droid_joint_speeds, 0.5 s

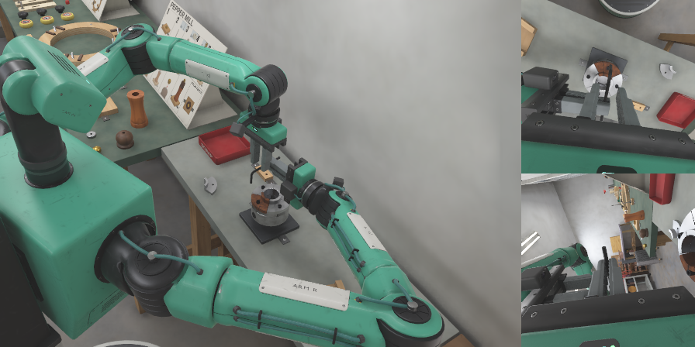R joints 101 70 -116 120 19 35 -28, 509 -163 1094, 17 99 0, 0 1 -100, 5. L joints 105 -2 -84 87 -75 96 -100, 476 -153 1113, -1 0 -100, 17 98 0, 26. Torso joints 614. Base. Camera -237 -661 1855, 61 43 -66, 61 -79 5

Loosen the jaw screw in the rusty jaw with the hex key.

[0.00, 0.00, 0.00, 0.00, 0.00, 0.00, 0.00, 1.00, -0.03, 0.00, -0.04, 0.03, -0.04, -0.03, 0.03, 0.77, 0.000, 0.000, 0.000, 0.000]
